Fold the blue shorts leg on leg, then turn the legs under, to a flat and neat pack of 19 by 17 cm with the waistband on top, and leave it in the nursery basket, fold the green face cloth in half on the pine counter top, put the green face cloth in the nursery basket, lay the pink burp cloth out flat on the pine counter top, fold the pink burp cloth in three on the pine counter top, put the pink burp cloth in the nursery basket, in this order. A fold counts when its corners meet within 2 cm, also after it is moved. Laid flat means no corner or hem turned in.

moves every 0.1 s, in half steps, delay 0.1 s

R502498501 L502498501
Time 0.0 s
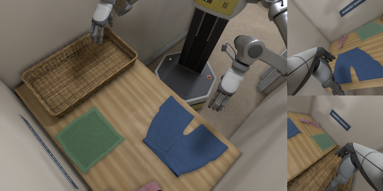C562 R467702436500600500452500412104t509490633i525612635m507613635r489613631e482721510 L591705358500600500548500588104t509510633i525388635m506387635r489387631e686688381

R502492501 L502492501
R501478502e499480498 L501480502e496482499
R501462502e500462500 L501462502e498466499
R503450503e499452498 L503450503e498454499
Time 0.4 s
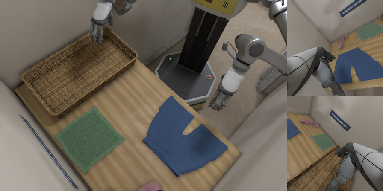C562 R467699436500600500452500412104t509490633i525612635m507613635r489613631e482719510 L590702358500600500548500588104t509510633i525388635m506387635r489387631e686686381

R503448503e498452494 L503448503e498454499
R502448501e498454494 L502450501e496456499
R501460502e502460499 L501460502e498462501
R501478502e505474505 L501478502e499474502
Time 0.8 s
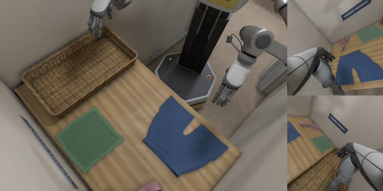C562 R467688436500600500452500412104t509490633i525612635m507613635r489613631e482709510 L591692358500600500548500588104t509510633i525388635m506387635r489387631e686676381

hold
R502498501
hold
hold
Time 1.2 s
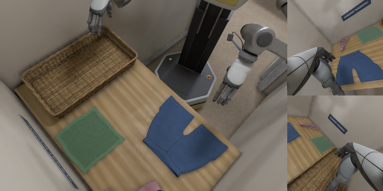C562 R467687436500600500452500412104t509490633i525612635m507613635r489613631e482706511 L591690358500600500548500588104t509510633i525388635m506387635r489387631e686673381

R504498499 L502498501
R510506491500498500500t501503501i500496501m500496500r500496500e494496508 L499506504500498500500t501496501i500504501m500504500r500504500
R516516481500494500500t501507501i500493501m500493500r500493500e487490520 L497516505500496500500t501493501i500507501m500507500r500507500
R520524474500494500500t502510501i500491500m500490500r500490500e486488523 L493522506500494500500t501491500i500509500m500510500r500510500
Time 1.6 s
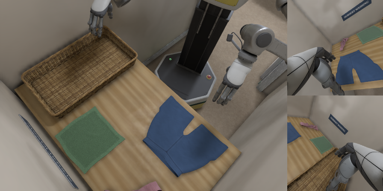C562 R468688435500600500453500412102t509492634i525609636m507610635r489611631e482706511 L590692358500600500547500588101t509507634i525391636m506390635r489389631e686673381

R522528469498492501500t502510500i500491499m500490500r500490500e489488520 L491526507500492500500t502490500i500510500m500510500r500510500
R525532464498492501500t501509499i500490499m500489500r500490500e487484520 L491530507500492500500t502490500i500510500m500511500r500511500
R525534462500492500500t501509500i500490500m500489500r500490500e479474520 L491532507498492501500t502490500i500510500m500511500r500510500
R503502503499498498500t501509500i500490500m500489500r500489500 L500486506500502500500t502490500i500510500m500511500r500511500
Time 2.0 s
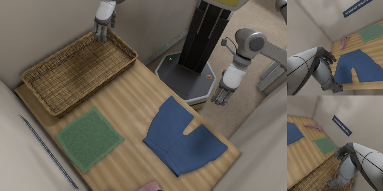C562 R472692429500600500456500410075t511505634i525596635m506597635r489597631e480704515 L589698358500600501542499591075t511495634i525404636m506403635r489403631e684677382

Rt502510500i500490500m500490500r500489500 Lt502490500i500510500m500510500r500510500
Rt502510500i500490500m500490500r500489500 Lt502490500i500510500m500510500r500511500
Rt501509500i500495500m500495500r500495500 Lt501492500i500504500m500505500r500505500
Rt500503500i500496500m500495500r500496500 Lt500498500i500504500m500504500r500504500
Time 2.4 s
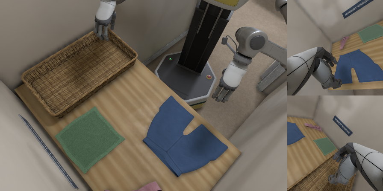C562 R472693429500600500457501410050t513517634i525583635m506583635r489583631e480704515 L589696359500600501544499590049t513482634i525417636m506417635r489416631e684676381

Rt500503500 L499500504t500502500i500502500m500501500
Rt500503500i500497500 L497510505498498501500t500492499i500508499m500503500
Rt501515498i499491499m500496499 L492524508498496501500t500499500i500501500m500501500
Rt500501500i500499500m500499500 L488532510500496500500t500496500i500502500m500502500
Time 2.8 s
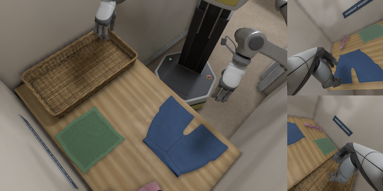C562 R472693429500600500457500410042t514522634i525580635m506580635r489581631e480704515 L588698359500600500543500590040t514478634i525422635m506420635r489419631e684677382

Ri500502500m500501500 L486538510500494500500t500502500i500497500m500499500
Rt499493501 L486542510500494500500t500501500m500499500
L487546512498494501500
L483550513498492501500
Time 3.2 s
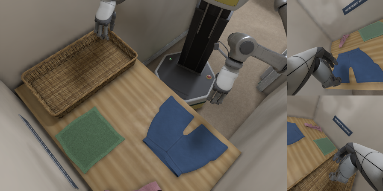C562 R472693429500600500457500410042t514522634i524580635m506580635r489581631e480704515 L586707361500600501539499592043t514478634i525420635m506419635r489419631e681682383

L482552511499492498500m500501500
L482554511500492500500
L483554513498492501500
L481556514498492501500e480530512
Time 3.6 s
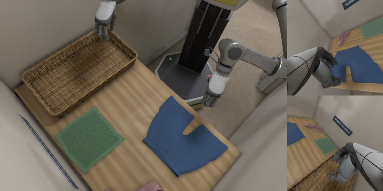C562 R472693429500600500457501410042t514522634i524580635m506580635r489581631e480704515 L582718362500600500534500594043t514479634i525419635m506420635r489419631e677690385

L481556514500492500500
L482554511500492500500
L483552513498492501500
L485550513498492501500
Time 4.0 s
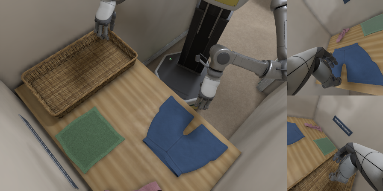C562 R472693429500600500457501410042t514522634i524580635m506580635r489581631e480704515 L578730364500600500528500596043t514479634i525419635m506420635r489419631e673697388

L485548513500492500500
L486542510500494500500
L488540508498494501500e484516509
L488536508
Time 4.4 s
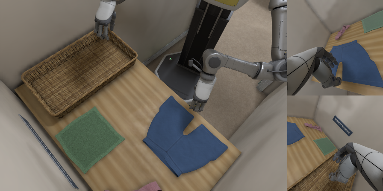C562 R472693429500600500457500410042t514522634i524580635m506580635r489581631e480704515 L575741366500600500523500597043t514479634i525419635m506420635r489419631e669703391

L490526507500496500500
L495514505
hold
hold
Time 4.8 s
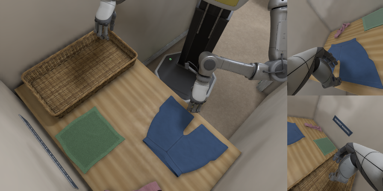C562 R472693429500600500457500410042t514522634i524580635m506580635r489581631e480704515 L573746367500600500520500598043t514479634i525419635m506420635r489419631e667705393

hold
hold
hold
L501494504
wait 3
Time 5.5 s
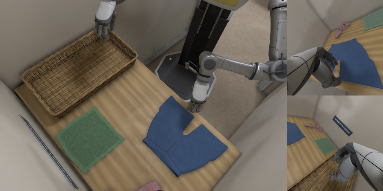C562 R472693429500600500457501410042t514522634i524580635m506580635r489581631e480704515 L573745367500600500521500598043t514479634i525419635m506420635r489419631e667705393

B503498505
B510494516
B521489531
B531483545
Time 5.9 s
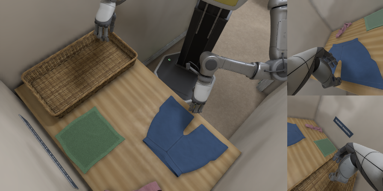C562 R472692424500600500460500408042t514521634i524580635m506580635r489581631e478704511 L575745365500600499518500598043t514479634i525419635m506420635r489419631e668705393

B539479557
B545476566
B550475572
B551474574
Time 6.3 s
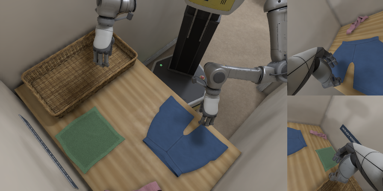C562 R474693388501600500477501403042t514521634i524580635m506580635r489581631e467704478 L586745347501600500500500600043t514479634i525419635m506420635r489419631e672705392

B548475571
B545477566
B538480556
B530484544
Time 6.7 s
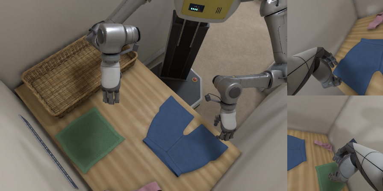C562 R485693347501600501497501400042t514521634i524580635m506580635r489581631e460704434 L604745331501600500480500598043t514479634i525419635m506420635r489419631e679705392

B520489530
B510495514
hold
hold
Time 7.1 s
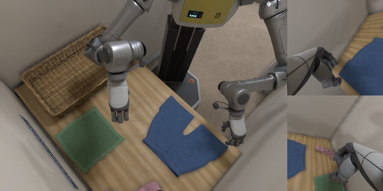C562 R492693333500600501504501400042t514521634i524580635m506580635r489581631e460704413 L611745325500600500473500596043t514479634i525419635m506420635r489419631e683705392

hold
hold
hold
hold
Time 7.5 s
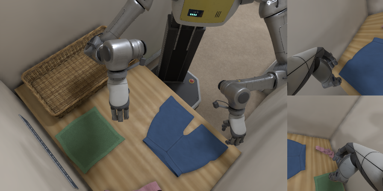C562 R492693334500600501504501400042t514521634i524580635m506580635r489581631e460704413 L611745326500600500473500596043t514479634i525419635m506420635r489419631e682705392

hold
R502496506
hold
hold
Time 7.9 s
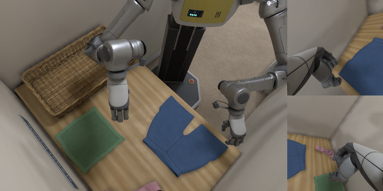C562 R492693334500600500504500400042t514521634i524580635m506580635r489581631e460704413 L611745326501600500473500596043t514479634i525419635m506420635r489419631e682705392

R513508494500498500500e492492500
R523518487500494500500e485484504
R531524483500492500500e482480503
R533526483500492500500e487484499
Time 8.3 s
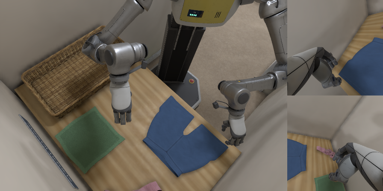C562 R495696332500600501507501400042t514521634i524580635m506580635r489581631e458702414 L611745326501600500473500596043t514479634i525419635m506420635r489419631e682705392

R538530479498492501500e502498493
R541534476498490499500
R543538474499490498500
R544538473500488500500
